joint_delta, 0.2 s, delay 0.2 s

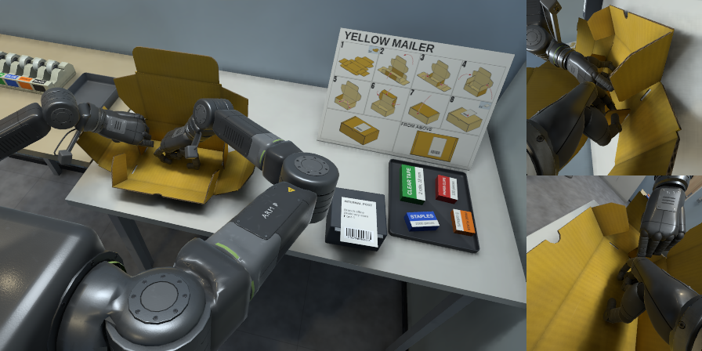R joints 76 24 -87 78 101 -53 -46, 502 -3 -2, 1 0 -100, 1 100 0, 25, tips 16 20 106, 16 75 106, 6 44 72, -10 41 65, -21 40 58. L joints 46 38 -47 104 61 -57 -53, 526 106 35, 54 1 -84, -3 100 -1, 0, tips 18 -38 106, 19 -51 108, 6 -45 63, -10 -43 56, -22 -42 51. Torso joints 255. Base. Camera -53 -335 712, 63 12 -77, 22 -97 3

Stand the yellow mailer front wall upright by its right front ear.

R527515517534510468521481t502514497i502487497m500500498r500500497l500500498 L499499499498501500499501t501483491i504517486m500501501r500501500l500500500
